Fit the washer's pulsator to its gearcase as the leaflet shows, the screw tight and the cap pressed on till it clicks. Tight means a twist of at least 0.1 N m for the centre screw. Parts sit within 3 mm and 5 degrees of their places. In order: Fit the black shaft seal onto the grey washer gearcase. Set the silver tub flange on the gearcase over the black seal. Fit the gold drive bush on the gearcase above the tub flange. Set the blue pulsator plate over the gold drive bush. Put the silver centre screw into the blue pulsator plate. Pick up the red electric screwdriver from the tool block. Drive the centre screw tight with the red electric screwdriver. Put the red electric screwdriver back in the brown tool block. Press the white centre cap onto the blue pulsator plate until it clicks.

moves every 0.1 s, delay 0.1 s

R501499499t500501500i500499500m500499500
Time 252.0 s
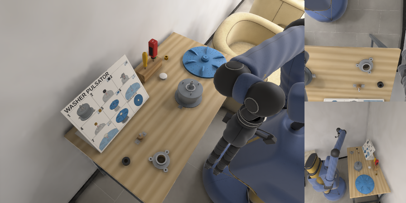C556 R557649311501600501439501421152t500408677i515590678m485590678e631605395

R499499501t500509500i500491500m500491500
R496499503t500512500i500488500m500488500e501499499
R496499504t500511500i500489500m500489500e503499498
R499499501t500509499i500490499m500490499
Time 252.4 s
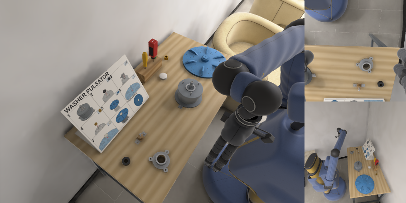C556 R556649312501600500439501421139t500418677i515580679m485580679e631605395

Rt500507500i500489500m500489500
Rt500506500i500489500m500489500
Rt500506500i500489500m500489500
Rt500507500i500489500m500489500
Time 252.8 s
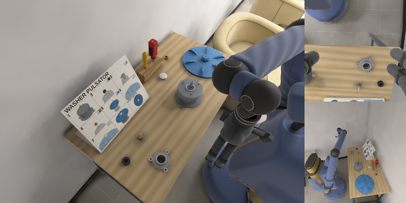C556 R555649312501600500439501421118t500427677i515567678m485567678e631605395

Rt500507500i500489500m500489500
R502498499t500508500i500489500m500489500
Rt500508500i500489500m500489500
Rt500509500i500488500m500488500
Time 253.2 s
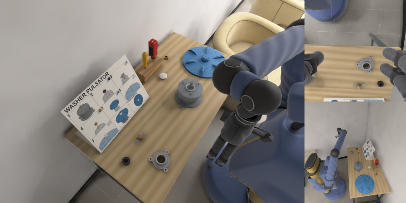C556 R556649312501600500439501421096t500436677i515554678m485554678e631605395

Rt500509500i500488500m500488500
Rt500509500i500488500m500488500
Rt500509500i500489500m500489500
R501498499t500510500i500495500m500495500
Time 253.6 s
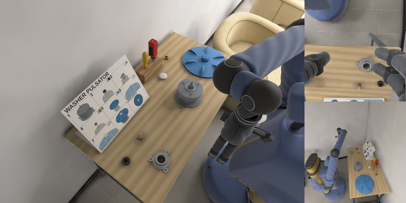C556 R556649312501600500439501421072t500446677i515541678m485541678e631605395

R501496499t500511500i500496500m500496500e499496500
R501493500t500512500e500492500
R501489500t500501499i500497499m500497499e500489500
R501486499t500509498i500491498m500491498e499487500
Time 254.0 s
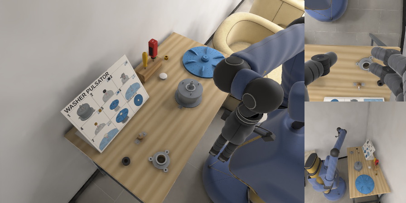C556 R556647312501600500439501421054t500459677i515536678m485536678e631603395

R501482499t500504500i500499500m500499500e499483500
R501479499t500511498i500495499m500495499e499480500
R501476500t500501501i500504501m500504501e499479501
R501474500e498480503
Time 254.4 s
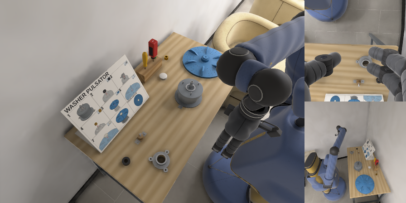C556 R556639312501600500439501421043t500466676i515531677m485531677e631596395

R501475499e497481503
R501476499e498480502
R501476499e499479501
R501478499e499479501
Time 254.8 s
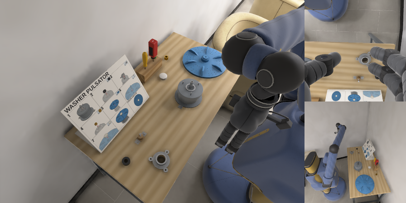C556 R556629312501600500439501421048t500464677i515535678m485535678e631588396

R501478499e499479500
R501478499e499479501
R502477500e499479501
R501479500e500479500
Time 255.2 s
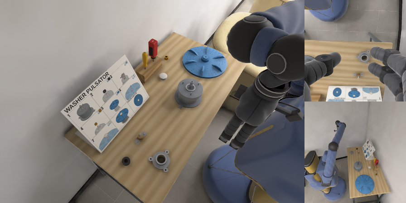C556 R556619312501600500439501421048t500464677i515535678m485535678e631578396

R501478499e499479500
R501479499e499479500
R501478499e499479501
R501478499e499479501
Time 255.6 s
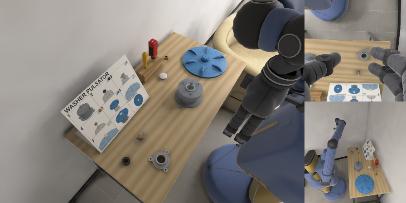C556 R555611312501600500439501421048t500464677i515535678m485535678e631569396

R501478499e499479501
R501478500e499480501
R502477500e499480501
R502478499e499480501
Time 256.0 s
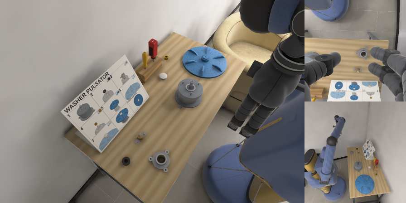C556 R555601312501600500439501421048t500464677i515535678m485535678e631560396

R501479499e499480500
R501480499e499480500
R501479499e499480500
R501479499e499480500
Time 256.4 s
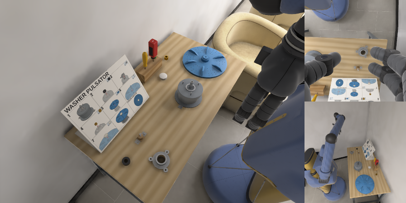C556 R556593312501600500439501421048t500464677i515535678m485535678e631552396

R501479500e499480500
R501478500e499480501
R501478499e499480501
R502480499e499480500
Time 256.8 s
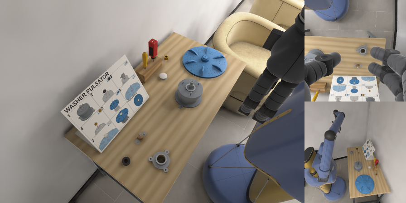C556 R555584312501600500439501421048t500464677i515535678m485535678e631543396

R502480499e499480500
R501478499e499480501
R501479499e499480501
R501479500e499480500
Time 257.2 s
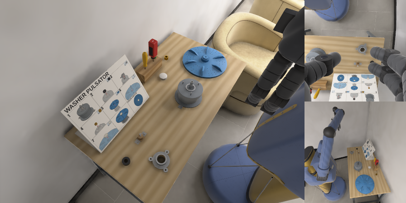C556 R556575312501600500439501421048t500464677i515535678m485535678e631534396

R501478500e499480501
R501478499e498480501
R501479499e499480500
R501480499e499480500
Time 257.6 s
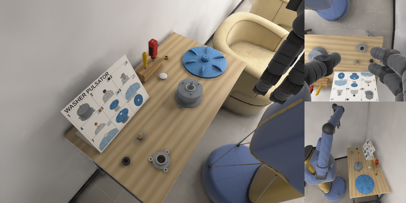C556 R555566312501600500439501421048t500464677i515535678m485535678e631525396

R502479499e499480501
R502478499e499480501
R501478499e499480501
R501480499e499480500
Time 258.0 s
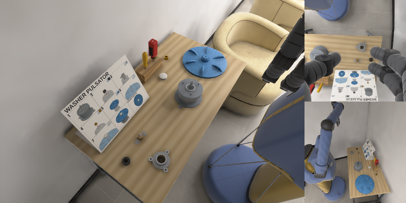C556 R556557312501600500439501421048t500464677i515535678m485535678e631516396

R501482499e500480499
R502485499e501479498
R502488500e500484499
R501491500e499491500
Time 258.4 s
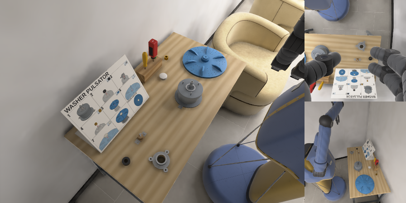C556 R556551312501600500439501421048t500464677i515535678m485535678e631507395

hold
hold
hold
hold
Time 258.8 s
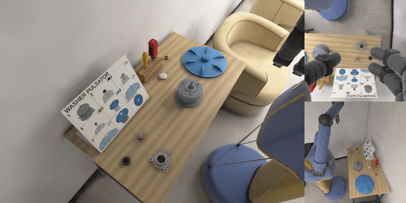C556 R555549312501600500439501421048t500464677i515535678m485535678e632505395

hold
R501499499500501500500
R501500498499503499500
R501501498499505498500
R500503498498508497500
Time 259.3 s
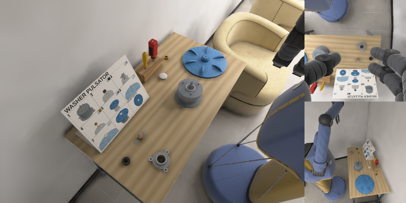C556 R556550312502600500437501423048t500464677i515535678m485535678e631505395

R499505497497511495500
R498506496496514494500
R497508495496516493500
R496508494495519492500
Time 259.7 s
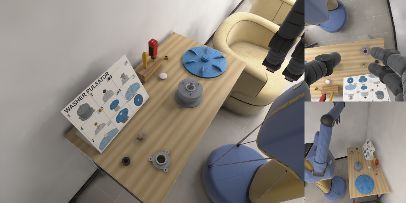C556 R554552311509599495424503435048t500464677i515535678m485535678e629506398

R494510493495522490500
R492510492495525489500
R490511492495527488500
R487512491496529487500
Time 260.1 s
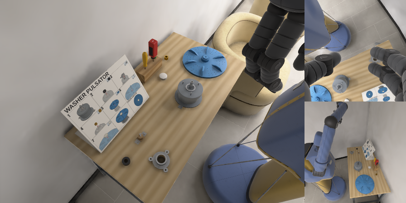C556 R551557307520597484408513463048t500464677i515535678m485535678e623509402

R484514491496531485500
R481516490496534484500
R477518491497536483500
R474521490498537482500
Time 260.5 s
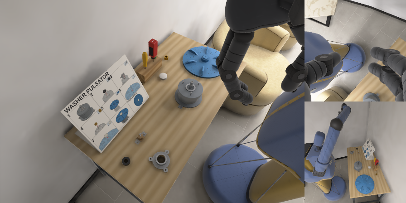C556 R544564303530589467406534508048t500464677i515535678m485535678e615515409

R471524490499538481500
R467527491500540480500
R464531493501541479500
R462535495502542478500
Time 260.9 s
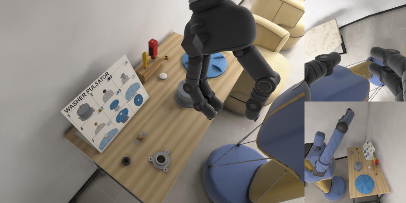C556 R530574299532580450439558553048t500464677i515535678m485535678e606522416

R460539499504542478500
R459543503505542478500e482521519
R460548506505542477500
R461553510506542477500
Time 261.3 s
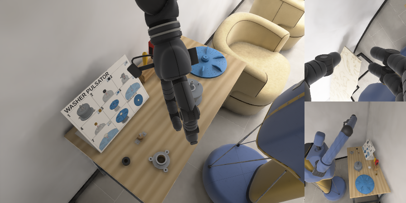C556 R513592299524574437503564577048t500464677i515535678m485535678e597531423

R463556515508542478500
R466559518509541478500e483524516
R470562522509541478500e482527517
R473565527510540479500e483527515
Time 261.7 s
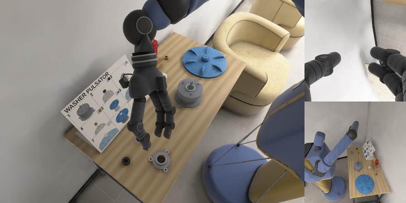C556 R497617305511575435566544561048t500464677i515535678m485535678e589542430

R478565530511539481500e485525513
R484566532512538482500e485526512
R489565535512536483500e486526510
R494562536512534484500e487525508
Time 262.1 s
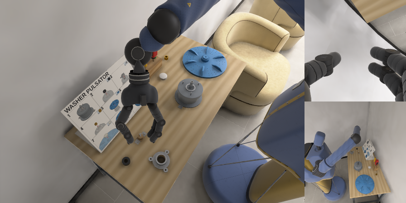C556 R487646319500582443597513518048t500464677i515535678m485535678e581555437

R498559537513533485500e487525507
R502555537514530487500e487524505
R505553537514528489500e488524504
R508549537514527490500e490523503
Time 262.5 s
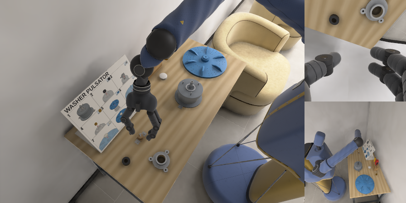C556 R487671335495591460596493473048t500464677i515535678m485535678e576566442

R511543536513525491500e491521502
R512538533513522492500e491521502
R512533531512520494500e491519501
R513530528512518495500e493517500
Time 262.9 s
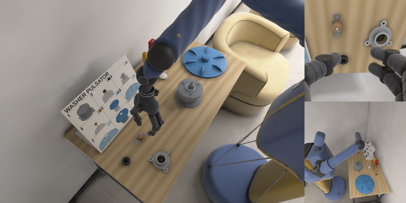C556 R491690351496597477579489440048t500464677i515535678m485535678e572576445

R513525526511515496500e494515499
R512521523510513496500e494515499
R510516520508511497500e495511499
R509513516507509498500e495511499
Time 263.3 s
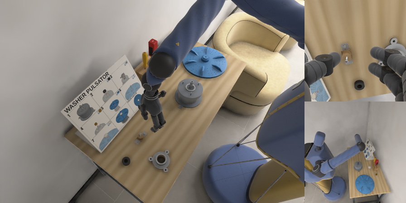C556 R496700362498600492563495423048t500464677i515535678m485535678e570583446

R508510513506507499500e496510499
R506507509505505499500e497507498
R504504506503503499500e498504498
R502501502e498503498
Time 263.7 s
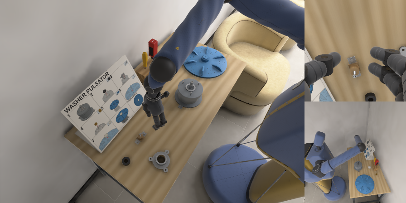C556 R499704368500600499556499417048t500464677i515535678m485535678e569586447

hold
hold
R501499500
hold
B500503500
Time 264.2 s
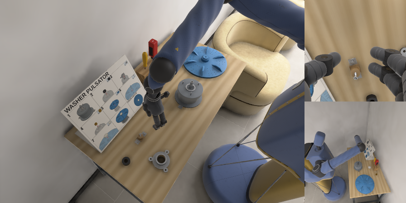C556 R499705368500600500555500417048t500464677i515535678m485535678e569587446

B500513500
B500526500
B500539500
B500550500
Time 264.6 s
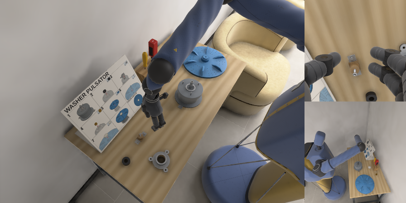C556 R496704365500600499555499417048t500464677i515535678m485535678e565587442

B500557500
B500561501
B500562501
B500558501
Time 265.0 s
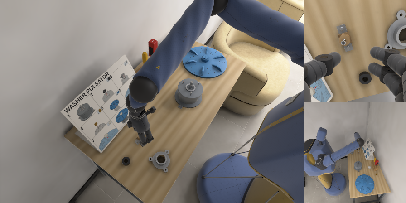C556 R481705345500600500555500417048t500464677i515535678m485535678e551587423

B500552500
B500542500
B500530501
B499516501
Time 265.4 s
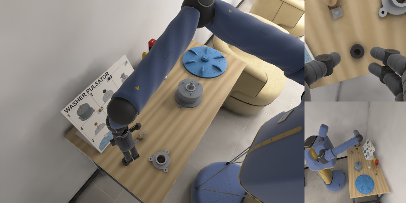C556 R467705327500600500555500417048t500464677i515535678m485535678e537587406

hold
hold
hold
hold
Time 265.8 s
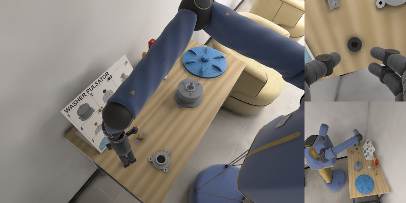C556 R466704325500600500555500417048t500464677i515535678m485535678e535586403

hold
hold
hold
R501501500
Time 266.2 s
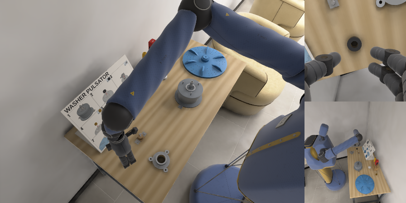C556 R465705324500600500555500417048t500464677i515535678m485535678e535587403

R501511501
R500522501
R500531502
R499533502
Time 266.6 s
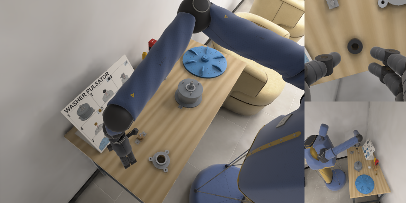C556 R465710325500600500555500417048t500464677i515535678m485535678e534590403

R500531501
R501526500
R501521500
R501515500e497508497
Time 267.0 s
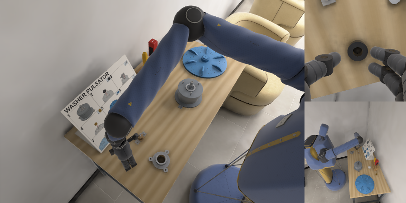C556 R465723325500600499555499417048t500464677i515535678m485535678e531599403

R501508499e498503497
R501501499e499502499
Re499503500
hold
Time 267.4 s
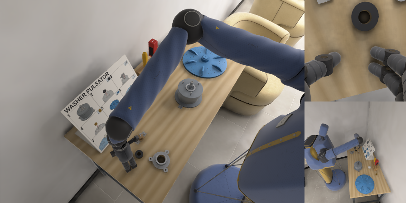C556 R465728325500600500555500417049t500464677i515535678m485535678e531601403

R501499500500500500500
R502495500500502500500
R504487501500505500500
R507482503500509500500
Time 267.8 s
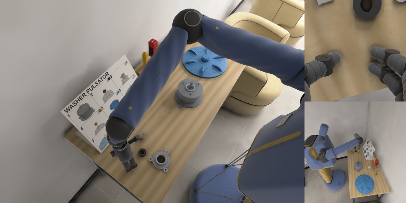C556 R465727326500600500555500416049t500464677i515535678m485535678e531600403

R509483504500514500500
R510487505500517500500
R510489504500518500500
R511490505500518499500
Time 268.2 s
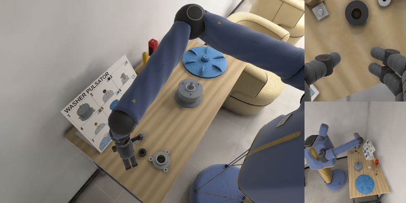C556 R468721327499600500538500408049t500464677i515535678m485535678e533599408

R511491505500518499500e505497510
R512491505500517499500e506488506
R513491505500517500500e507485506
R512492506500518500500e507493511
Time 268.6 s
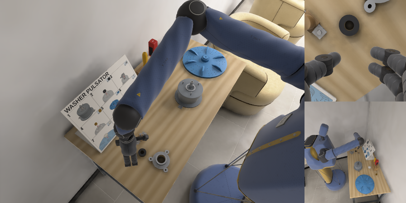C556 R473717330500600500512500401049t500464677i515535678m485535678e535596412

R512492506500518499500
R513493506500517499500e505499510
R513494506500517500500e507489508
R513495506500518500500e507488507
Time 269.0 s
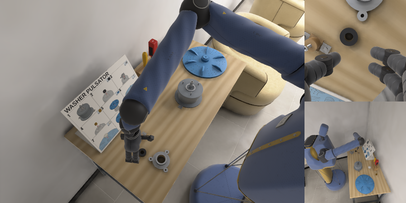C556 R478714332500600500486500401049t500464677i515535678m485535678e538594416

R514496505500518499500e506496510
R513500505500515499500e504505511
R509506505500511500500e502509509
R505507503500507500500
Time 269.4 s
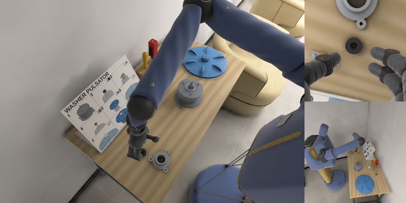C556 R484713335500600500462500408049t500464677i515535678m485535678e541591420

R502503500
hold
hold
hold
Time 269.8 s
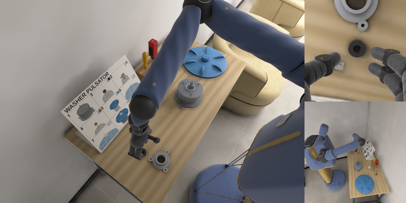C556 R485715336499600500456499410049t500464677i515535678m485535678e541593422

hold
R500499498
R499499498
hold
hold
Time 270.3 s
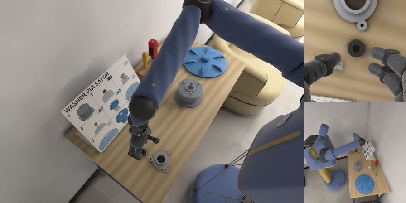C556 R484715336500600500456500410049t500464677i515535678m485535678e541593421

hold
R501509499
R502519499
R502524498
R501521498
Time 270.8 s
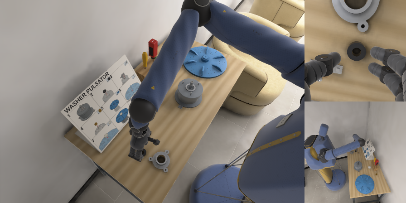C556 R485721336500600500456500410049t500464677i515535678m485535678e540596421

R501516499
R502512499500501500500
R501506499
hold
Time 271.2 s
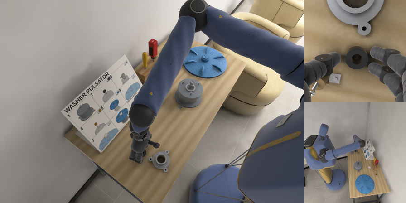C556 R485728335500600500455500411049t500464677i515535678m485535678e539601421

hold
Rt500505500i500496500m500496500
Ri500495500m500495500
Rt500506500i500495500m500495500
Rt500506500i500495500m500495500
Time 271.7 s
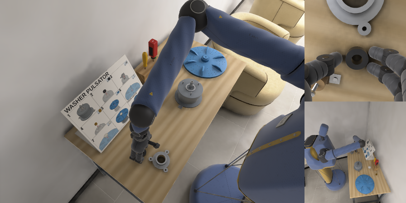C556 R485728336500600500455500411042t500467677i515531678m485531678e538601421

Rt500506500i500495500m500495500
R501500499t500506500i500495500m500495500
Rt500506500i500495500m500495500
Rt500501500i500500499m500495500
